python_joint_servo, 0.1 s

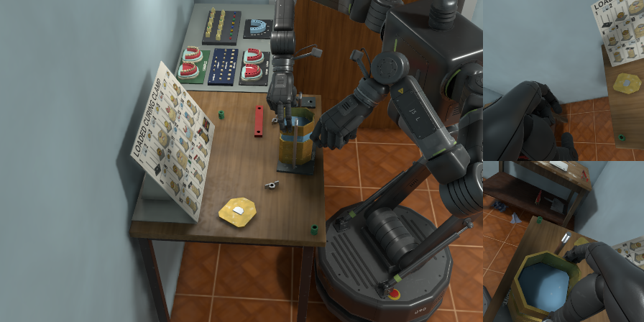R joints 104 61 -109 125 92 -39 14, 375 -121 158, -14 16 -98, 62 79 4, 88, tips 14 -5 125, 23 97 125, 6 99 126, -10 43 56, -22 42 51. L joints 90 50 -48 120 72 -109 58, 431 214 354, 1 0 -100, -100 0 -1, 19, tips 17 -23 107, 17 -71 108, 6 -43 74, -10 -40 66, -22 -39 59. Torso joints 282. Base. Camera 947 1007 1219, -24 -67 -70, -93 37 -3
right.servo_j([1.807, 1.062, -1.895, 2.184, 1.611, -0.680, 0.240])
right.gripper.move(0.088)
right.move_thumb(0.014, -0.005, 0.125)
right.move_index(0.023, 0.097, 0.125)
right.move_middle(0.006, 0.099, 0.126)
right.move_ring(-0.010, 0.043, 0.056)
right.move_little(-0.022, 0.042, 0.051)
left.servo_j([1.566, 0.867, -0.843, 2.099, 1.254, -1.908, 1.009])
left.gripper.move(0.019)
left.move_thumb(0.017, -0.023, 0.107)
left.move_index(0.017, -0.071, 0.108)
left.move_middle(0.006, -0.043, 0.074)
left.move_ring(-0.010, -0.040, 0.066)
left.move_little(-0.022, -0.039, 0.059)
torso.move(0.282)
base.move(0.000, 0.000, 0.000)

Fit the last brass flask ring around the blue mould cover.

right.servo_j([1.795, 1.062, -1.900, 2.181, 1.600, -0.672, 0.238])
right.gripper.move(0.072)
right.move_thumb(0.016, 0.031, 0.126)
right.move_index(0.022, 0.073, 0.126)
right.move_middle(0.006, 0.079, 0.125)
right.move_little(-0.021, 0.041, 0.052)
left.gripper.move(0.018)
left.move_thumb(0.017, -0.023, 0.108)
left.move_index(0.017, -0.070, 0.108)
left.move_little(-0.021, -0.039, 0.060)
